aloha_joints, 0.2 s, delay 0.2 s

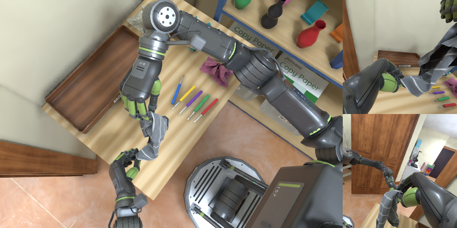R joints 94 11 -49 48 123 -96 -34, 497 12 384, -37 36 -86, 1 92 38, 0, tips 15 44 122, 22 56 125, 4 54 124, -12 51 122, -28 53 109. L joints 54 59 -52 120 64 -42 75, 494 107 192, 6 -78 -62, -100 -2 -8, 0, tips 15 -43 123, 20 -55 125, 5 -49 124, -13 -47 122, -28 -50 109. Torso joints 383. Base. Camera 375 97 933, 14 -21 -97, -81 -59 1
[0.945, 1.031, -0.901, 2.098, 1.115, -0.733, 1.316, 0.00, 0.015, -0.043, 0.123, 0.020, -0.055, 0.125, 0.005, -0.049, 0.124, -0.013, -0.047, 0.122, -0.028, -0.050, 0.109, 1.644, 0.191, -0.853, 0.835, 2.155, -1.675, -0.585, 0.00, 0.015, 0.044, 0.122, 0.022, 0.056, 0.125, 0.004, 0.054, 0.124, -0.012, 0.051, 0.122, -0.028, 0.053, 0.109, 0.383, 0.000, 0.000, 0.000]

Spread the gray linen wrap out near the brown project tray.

[0.974, 1.049, -0.898, 2.083, 1.180, -0.751, 1.257, 0.00, 0.016, -0.054, 0.120, 0.020, -0.048, 0.123, 0.004, -0.047, 0.123, -0.013, -0.048, 0.122, -0.028, -0.050, 0.109, 1.644, 0.191, -0.853, 0.835, 2.155, -1.675, -0.585, 0.00, 0.017, 0.051, 0.119, 0.021, 0.049, 0.123, 0.004, 0.053, 0.124, -0.013, 0.052, 0.122, -0.028, 0.054, 0.109, 0.383, 0.000, 0.000, 0.000]
